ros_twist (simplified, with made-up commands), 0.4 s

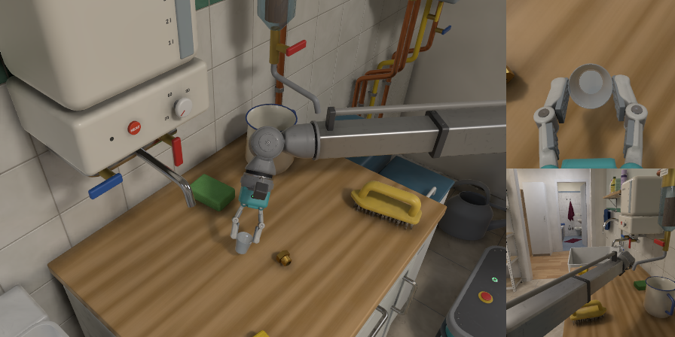R 654 819 916, -25 62 -74, 76 60 25, 34. Camera 246 1290 1613, 49 -59 -64, -76 -65 1

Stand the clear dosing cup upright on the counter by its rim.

twist: {linear: {x: 0.002, y: 0.014, z: -0.039}, angular: {x: -0.54, y: 0.26, z: -0.07}}
gripper: {position: 0.032}
